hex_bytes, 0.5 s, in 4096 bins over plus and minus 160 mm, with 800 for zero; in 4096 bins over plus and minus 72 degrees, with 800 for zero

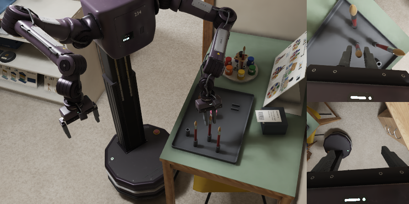R -341 1018 843, 0 100 0, -82 0 -58, 110. L 166 1300 1070, 8 95 -30, -97 0 -25, 28. Base. Camera 1447, -6 73 68, 100 8 0

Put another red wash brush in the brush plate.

8008008008008008000008078008008027FC801D3E800800800
